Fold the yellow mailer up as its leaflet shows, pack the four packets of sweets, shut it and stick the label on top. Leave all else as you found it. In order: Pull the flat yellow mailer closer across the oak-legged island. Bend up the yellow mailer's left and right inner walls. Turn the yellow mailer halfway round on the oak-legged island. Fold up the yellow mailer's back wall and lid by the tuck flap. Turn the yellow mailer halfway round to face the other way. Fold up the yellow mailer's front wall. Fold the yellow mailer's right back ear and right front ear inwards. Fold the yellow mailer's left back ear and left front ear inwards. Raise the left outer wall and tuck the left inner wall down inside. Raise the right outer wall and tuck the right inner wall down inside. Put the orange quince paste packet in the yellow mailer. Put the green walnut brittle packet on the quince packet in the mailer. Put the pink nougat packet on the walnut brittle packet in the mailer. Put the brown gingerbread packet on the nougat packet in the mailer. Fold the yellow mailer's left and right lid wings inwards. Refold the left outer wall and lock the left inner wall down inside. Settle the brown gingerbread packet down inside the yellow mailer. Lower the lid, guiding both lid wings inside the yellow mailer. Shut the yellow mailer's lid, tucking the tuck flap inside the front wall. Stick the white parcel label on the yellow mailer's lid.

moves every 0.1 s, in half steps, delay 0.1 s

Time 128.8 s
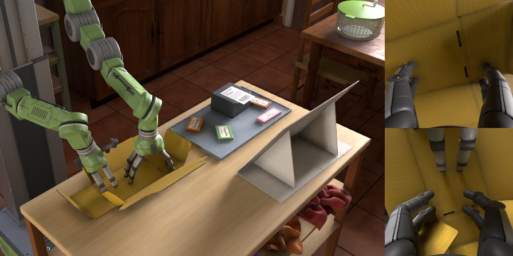C536 R437762534527595515547500412056t519464647i518536647m482536647r482464646e356699569 L470764550500600500588500547126t518574647i518426646m482426647r482574646e428690614

hold
hold
L500500503
R498500504 Lr500499500
Lr500499500
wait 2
R501492499 L497464503
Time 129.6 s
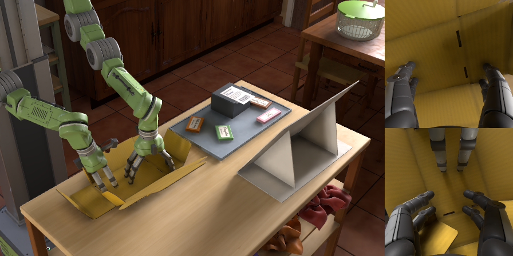C536 R437762534527595515547500412056t519464647i518536647m482536647r482464646e356699569 L470764550500600500588500547126t518574647i518426646m482426647r482574646e428690614

R504488496500498500500 L497426503
R506488497499494499500 L501410504501494501500
R507492499499492499500 L505420509504484502500
R507496499500490500500 L514442517506468503500
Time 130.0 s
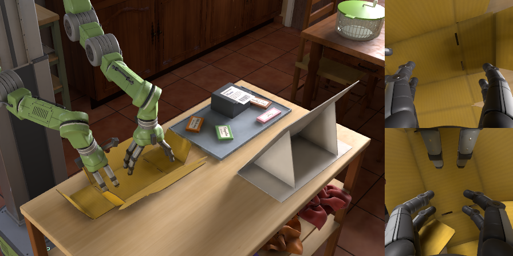C536 R438760534527595515550500414056t519464647i518536647m482536647r482464646e358698568 L471748551500600500586500552126t519574647i518426647m482426647r482574646e428684615

R507498499500490500500 L521464525507456504500r500501500
R507500499500490500500 L523476528507450504500
R508498500500490500500 L523476528508446503500
R507498502500490500500 L522476529508446503500
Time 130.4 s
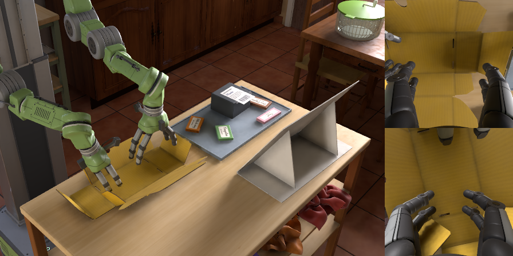C536 R440760533525595517557500418056t519464647i518536647m482536647r482464646e360697566 L476742557496600505562499579126t519574647i518426647m482426647r482575646e431678616

R504500502500490500500 L522476529508448503500
R506500500500488500500 L522478529507448504500r500499500
R506498500500488500500 L523480525507446504500
R506498500500490500500 L525490523510448505500
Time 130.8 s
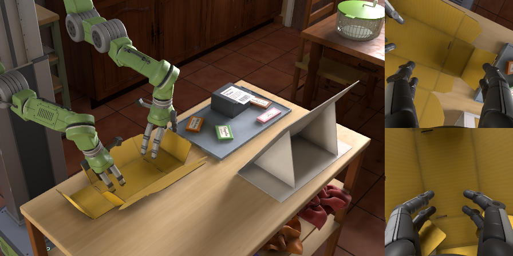C536 R441760533524595519563500422056t519464647i518536647m482536647r482464646e363696565 L480738562492599507531496595126t519574647i518426647m482426647r482574646e435671616

R507500499500490500500 L526498522508448503500
R508500500499490499500 L528502521508448503500
R507500502499490499500 L529502522507448504500
R504504502500492500500 L529500519506448503500
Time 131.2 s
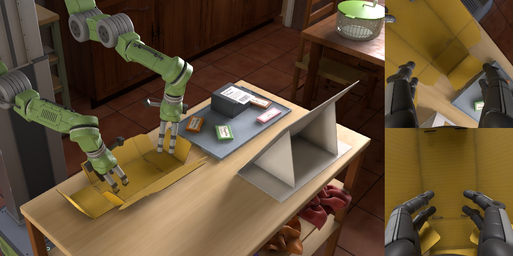C536 R443760533523595521568500427056t519464647i518536647m482536647r482464646e365696563 L486738566485598509493490599126t519574647i518426647m482426647r482574646e442668615

R503508500500494500500 L528502521507448502500
R500512500 L528502521508448503500
R497514500 L528502521507448504500
R497514500 L528502521506446503500
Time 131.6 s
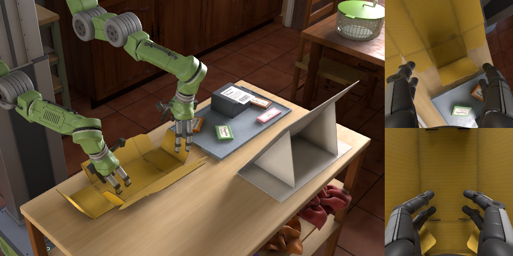C536 R444762533522595522571500430056t519464647i518536647m482535646r482463646e366696562 L493739571478597507451483586126t519574647i518426647m482426647r482574646e448667616

R496518501m500501500 L525502518507450502500
R496518501 L515500510504470502500
R496518501m500502501r500502501
hold
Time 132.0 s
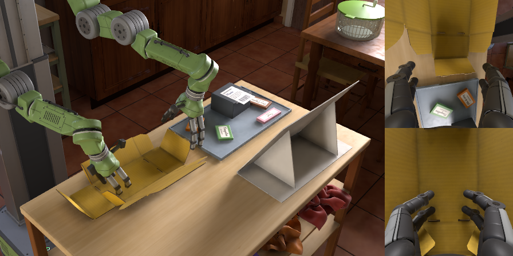C536 R444763533522595521571499430056t519464647i518536647m482534646r482462646e367696562 L497739573476597505433480571126t519574647i518426647m482426647r482574646e452667617

Rm500503501r500503502 L499500499
R494518503m500504501 Lr500501500
Lt500504497i500495498m500495498r500505498
Rr500504502 Lt500514492i500486493m500486493r500514493
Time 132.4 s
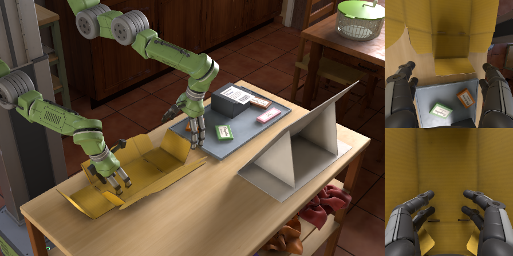C536 R444763533521595521571500430056t519464647i518536647m482534646r482463646e367696562 L497739573476597504433480571126t519576645i518424646m482424646r482576645e452667617

Rm500505502 Lt500522485i500477486m500477486r500522486
Lt500522483i500477484m500477484r500523484
Rr500504502 Lt500515488i500484488m500484488r500517488
Lt500506494
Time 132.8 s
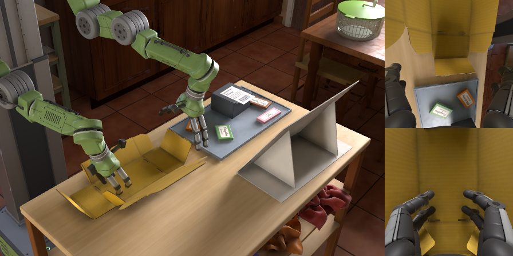C536 R444762533521595521571500430056t519464647i518536647m482534647r482463647e367695562 L497739573476597505433480572126t519601628i518400630m482400630r482601630e452667617

Rm500506501
Rr500504501
L499502499
Rm500507501r500505501e496506501 L499518496e500522497
L499536496
